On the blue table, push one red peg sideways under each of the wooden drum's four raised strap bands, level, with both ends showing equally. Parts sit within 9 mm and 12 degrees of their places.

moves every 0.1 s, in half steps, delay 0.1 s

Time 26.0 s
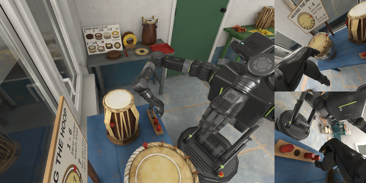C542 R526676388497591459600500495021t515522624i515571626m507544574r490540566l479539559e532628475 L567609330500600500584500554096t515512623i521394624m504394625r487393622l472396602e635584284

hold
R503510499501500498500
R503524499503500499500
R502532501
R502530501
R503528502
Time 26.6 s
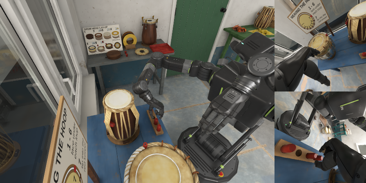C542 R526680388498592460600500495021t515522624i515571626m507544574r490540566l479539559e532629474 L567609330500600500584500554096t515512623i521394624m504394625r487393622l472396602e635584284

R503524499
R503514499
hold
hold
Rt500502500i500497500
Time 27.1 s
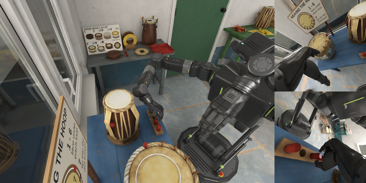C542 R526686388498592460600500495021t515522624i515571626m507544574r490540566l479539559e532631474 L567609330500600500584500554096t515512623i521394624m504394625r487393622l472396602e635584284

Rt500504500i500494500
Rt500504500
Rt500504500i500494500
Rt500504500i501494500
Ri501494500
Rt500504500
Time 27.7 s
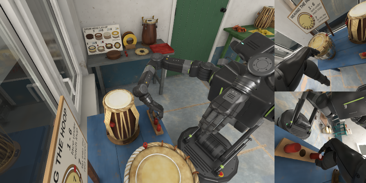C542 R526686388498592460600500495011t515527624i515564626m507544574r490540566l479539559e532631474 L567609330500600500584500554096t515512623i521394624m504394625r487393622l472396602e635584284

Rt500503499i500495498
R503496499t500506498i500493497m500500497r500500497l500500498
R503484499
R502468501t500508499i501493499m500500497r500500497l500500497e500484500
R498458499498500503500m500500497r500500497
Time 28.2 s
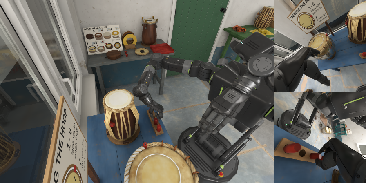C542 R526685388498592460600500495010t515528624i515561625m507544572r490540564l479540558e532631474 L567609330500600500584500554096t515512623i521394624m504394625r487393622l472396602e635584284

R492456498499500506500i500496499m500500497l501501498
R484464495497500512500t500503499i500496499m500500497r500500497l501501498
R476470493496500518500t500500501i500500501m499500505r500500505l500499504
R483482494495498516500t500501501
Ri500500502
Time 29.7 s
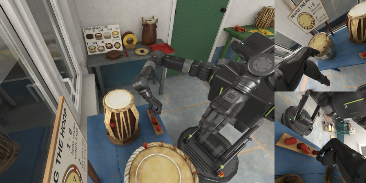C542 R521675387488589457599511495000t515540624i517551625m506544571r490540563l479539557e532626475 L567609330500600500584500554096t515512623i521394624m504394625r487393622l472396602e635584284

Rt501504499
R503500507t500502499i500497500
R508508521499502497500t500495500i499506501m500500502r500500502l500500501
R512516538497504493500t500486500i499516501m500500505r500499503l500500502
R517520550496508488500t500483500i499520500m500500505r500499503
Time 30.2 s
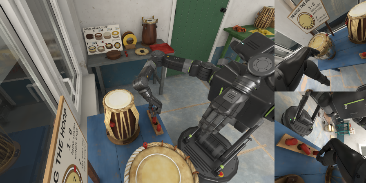C542 R521676388489589457599510495000t515539624i517552626m506544569r490541562l479540555e533627477 L567609330500600500584500554096t515512623i521394624m504394625r487393622l472396602e635584284

R517520550496508488500i499516499r500500502l500500502
R513524541496508488500i499508499r500500502l500500502
R509522524496506491500m500500501
R505514510
Rl501499501
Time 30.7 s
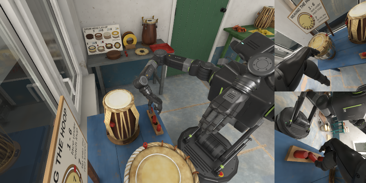C542 R525682399494588454599500488021t515522624i515571626m506544574r490540566l478540559e539630486 L567609330500600500584500554096t515512623i521394624m504394625r487393622l472396602e635584284

hold
hold
R502508501
R500520500502498501500t500501500
R500526500
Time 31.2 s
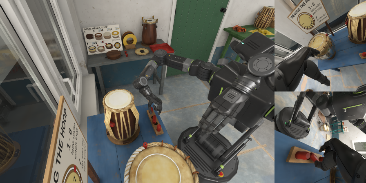C542 R525684399494588454599500488021t515522624i515572626m506544574r490540566l479539560e539631487 L567609330500600500584500554096t515512623i521394624m504394625r487393622l472396602e635584284

R501524498
R503522499
R503518499
R502516501
R502516501
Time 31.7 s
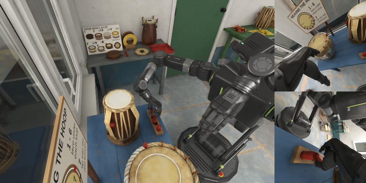C542 R524690399495589454599500489020t515522624i515572626m506544574r490540566l479539560e539632486 L567609330500600500584500554096t515512623i521394624m504394625r487393622l472396602e635584284

hold
hold
hold
Rt500505500i500495500
hold
Rt500505500i500494500
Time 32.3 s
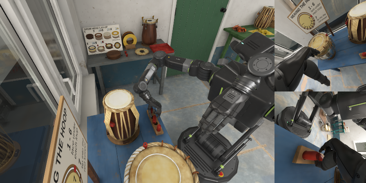C542 R524692399495589454599500489017t515525624i515569626m506544574r490540566l479539560e539633485 L567609330500600500584500554096t515512623i521394624m504394625r487393622l472396602e635584284

Rt500504500i500494500
Rt500504500i500494500
Rt500504500i500494500
Rt500502499i500496498
Rt500507498i501492497m500500497r500501498l500500498
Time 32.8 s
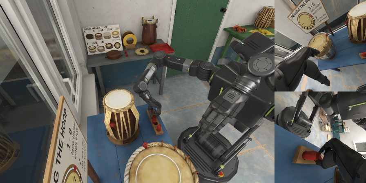C542 R524692399495589454599500489010t515529625i515563626m506544574r490540566l479539560e539633485 L567609330500600500584500554096t515512623i521394624m504394625r487393622l472396602e635584284

R503492499r500500497
R503480499t501509498m500500497r500500497l501500497
R503466499m500500497r500500497
R503460499m500500497r500500497l501500497
R503458499m500500497r500500497
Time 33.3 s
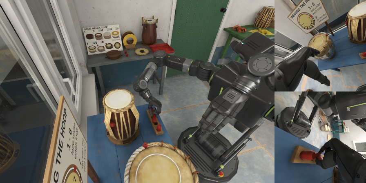C542 R524689399495589454599500489008t515529624i515562625m506544571r490540562l479539557e539632486 L567609330500600500584500554096t515512623i521394624m504394625r487393622l472396602e635584284

R501456498
R503466499m500500497r500501498l500501498
hold
hold
Rm500500498r499501499l500501499
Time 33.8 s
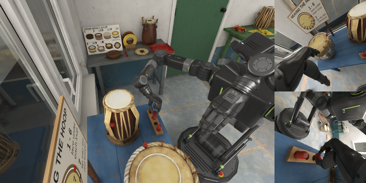C542 R524681399495589454599500489009t515529624i515562625m506544566r490541559l479540553e539630486 L567609330500600500584500554096t515512623i521394624m504394625r487393622l472396602e635584284

hold
R501496498499500502500
R499488495502500508500
R495480492504502516500
R493474489509506524500
R489470487510508530500
R489468484511508535500e495474492
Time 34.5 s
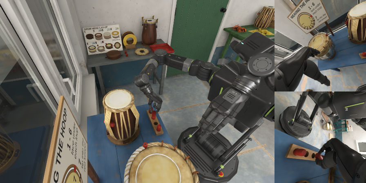C542 R523678398485589457599510487008t515529624i515562625m506544565r490541558l479541552e539629486 L567609330500600500584500554096t515512623i521394624m504394625r487393622l472396602e635584284

R489466484513508536500
R490466485513508536500
R489466487512508538500
R489468487513508541500
R489468487514508539500
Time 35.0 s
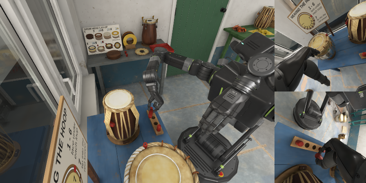C542 R518670395456584468590541483008t515530624i515562625m506544565r490541558l479541552e538623483 L567609330500600500584500554096t515512623i521394624m504394625r487393622l472396602e635584284

R490470485512508538500
R490470485512508538500
R489470487511508540500
R489470487511508540500
R489470487511508540500
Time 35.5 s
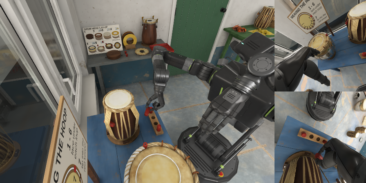C542 R514663392429567481570569484008t515530624i515562625m506544565r490541558l479541552e534618477 L567609330500600500584500554096t515512623i521394624m504394625r487393622l472396602e635584284

R489472487512508538500
R489474487512508538500
R489478487512508538500e487474452
R492478486510508537500
R492480486510506534500
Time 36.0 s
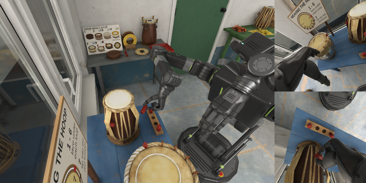C542 R510656389410542492543590488008t515530624i515562625m506544565r490541558l479541552e531613467 L567609330500600500584500554096t515512623i521394624m504394625r487393622l472396602e635584284

R493484489509506531500
R493488489510506530500
R495490490508506529500
R495492490508504526500
R496496491507504523500
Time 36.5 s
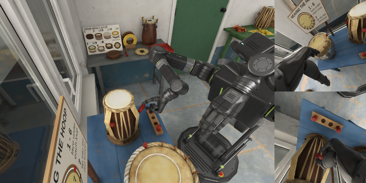C542 R507651386401516499516598494008t515530624i515562625m506544565r490541558l479541552e528609456 L567609330500600500584500554096t515512623i521394624m504394625r487393622l472396602e635584284

R498498492506504520500
hold
R501498498
hold
hold
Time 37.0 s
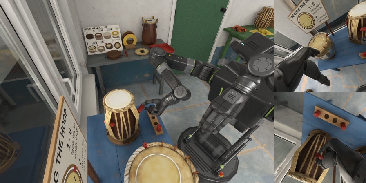C542 R506650385400503502503600498008t515530624i515562625m506544565r490541558l479541552e527609450 L567609330500600500584500554096t515512623i521394624m504394625r487393622l472396602e635584284

R498500492
R493502481500502500500
R490502475
R488500474e498496476
R488498474e500492477
R486498473
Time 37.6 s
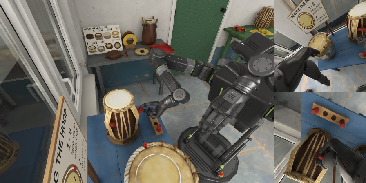C542 R503651380400503503503600498008t515530624i515562625m506544565r490541558l479541552e527609446 L567609330500600500584500554096t515512623i521394624m504394625r487393622l472396602e635584284

R486498473
R486498473
R488498474
R489500479
R494504487
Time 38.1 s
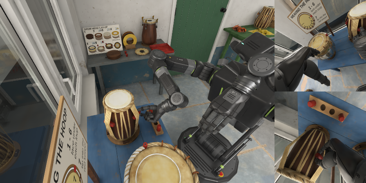C542 R499651374400503503503600498008t515530624i515562625m506544565r490541558l479541552e527609440 L567609330500600500584500554096t515512623i521394624m504394625r487393622l472396602e635584284

R498506492
R500508496
R501508498
R501506498
hold
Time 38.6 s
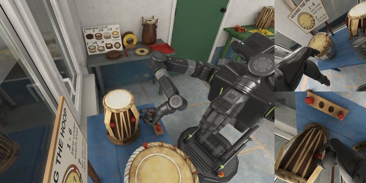C542 R498653371400503503503600498008t516530624i515562625m506544565r490541558l479541552e526610438 L567609330500600500584500554096t515512623i521394624m504394625r487393622l472396602e635584284

hold
R502498501
hold
Rt499504499i500497499
Rt500501500i500499500
Rt500499500i500501500
Rt500498500i500502500
Rt500498500i500502500
Rt500497500i500503500
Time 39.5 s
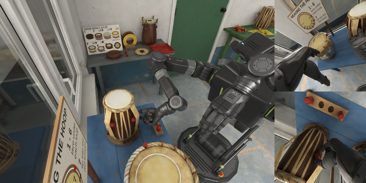C542 R498654371400503503503600498011t517528625i515563625m506544565r490541558l479541552e526610438 L567609330500600500584500554096t515512623i521394624m504394625r487393622l472396602e635584284

Rt500494500i500506500m500499503r500500502l500499502
Rt499496500i500506500m500499505r500498503l501498503
Rm500500504r500499506l500499505
Rm500500506
R506496506r500501503l500500503
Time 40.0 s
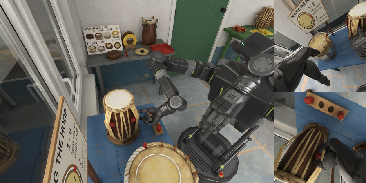C542 R498654371400503503503600498019t516523625i515571625m506543569r490540562l479539556e526610438 L567609330500600500584500554096t515512623i521394624m504394625r487393622l472396602e635584284

R512496514t499500500m500500502r500500502
R516494524m500501502
R518494528r500500501l501500501
R522492532
R526490539l500500501
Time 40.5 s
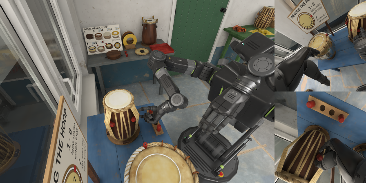C542 R500654374400503503503600498020t515522625i515571625m506543573r490540565l478539559e526610441 L567609330500600500584500554096t515512623i521394624m504394625r487393622l472396602e635584284

R526488542
R526488539e506488529
R520492529e505492519
R512496514
hold
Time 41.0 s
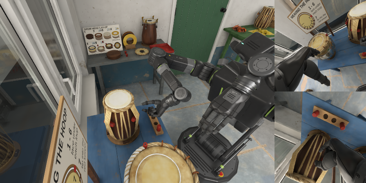C542 R506651384400503503503600498020t515522625i515571625m506544574r490540566l478539560e527608449 L567609330500600500584500554096t515512623i521394624m504394625r487393622l472396602e635584284

hold
hold
R504500505499500495500
R505502510498498485500
R508506517496498476500
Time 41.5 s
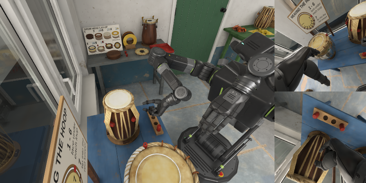C542 R507652385400506503506600498020t515522625i515571625m506544574r490540566l478539560e527609449 L567609330500600500584500554096t515512623i521394624m504394625r487393622l472396602e635584284

R509508520496496472500
R510512522496496467500
R509514524496496465500
R510514525495496462500
R510512525495496462500
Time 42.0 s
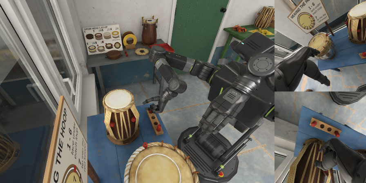C542 R509656390405532499532594495020t515522625i515571625m506544574r490540566l478539560e529611460 L567609330500600500584500554096t515512623i521394624m504394625r487393622l472396602e635584284

R509512527493496461500
R509512527493496461500
R511514528495496462500
R511514528495496462500
R510514530494494464500
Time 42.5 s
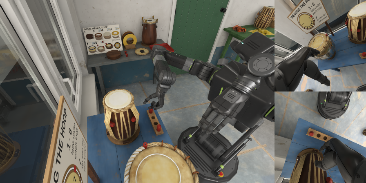C542 R512661397421562494562578492020t515522625i515571625m506544574r490540566l478539560e533615473 L567609330500600500584500554096t515512623i521394624m504394625r487393622l472396602e635584284

R510512530492494463500
R512514531492496463500
R510514530493496461500e516512531
R511516528492494463500
R509516527492494463500
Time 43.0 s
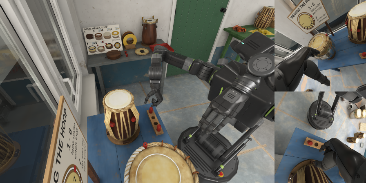C542 R515666404446583486584553491020t515522625i515571625m506544574r490540566l478539560e537620482 L567609330500600500584500554096t515512623i521394624m504394625r487393622l472396602e635584284

R510518525492494463500
R508516526492496463500
R507518523492496463500
R506518520491496464500
R505520515493496465500
